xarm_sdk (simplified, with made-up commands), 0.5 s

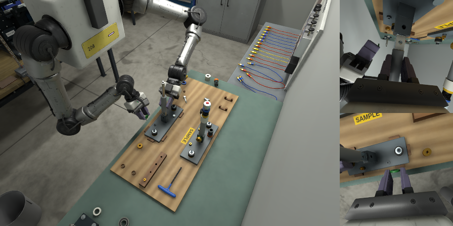R 326 -78 113, 46 -3 -89, -6 -100 0, 21. L 392 8 141, 11 -89 -45, 99 12 0, 25. Base. Camera 754 -534 865, -33 54 -77, 86 51 -1
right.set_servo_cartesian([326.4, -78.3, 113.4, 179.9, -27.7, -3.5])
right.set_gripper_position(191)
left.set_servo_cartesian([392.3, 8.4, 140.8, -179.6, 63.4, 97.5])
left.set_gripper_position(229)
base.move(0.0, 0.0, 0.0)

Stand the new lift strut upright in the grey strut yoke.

right.set_servo_cartesian([326.8, -78.3, 114.0, 179.9, -27.7, -3.5])
right.set_gripper_position(91)
left.set_servo_cartesian([391.3, 6.8, 140.6, -180.7, 63.3, 100.1])
left.set_gripper_position(124)
base.move(-0.1, -0.1, 0.0)
